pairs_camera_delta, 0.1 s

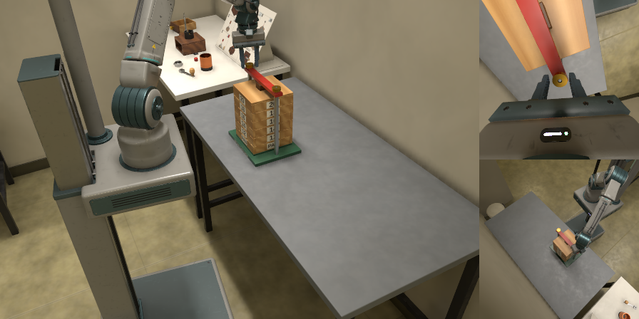R 37 -349 1594, 6 80 59, -99 13 -7, 39. Base. Camera 950, -5 -81 -59

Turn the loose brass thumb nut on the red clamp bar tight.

position x=-1 y=-1 z=+0 rotation rx=-1.4 ry=-22.2 rz=-16.2 | base forward=+0 left=+0 turn_left=+0.0
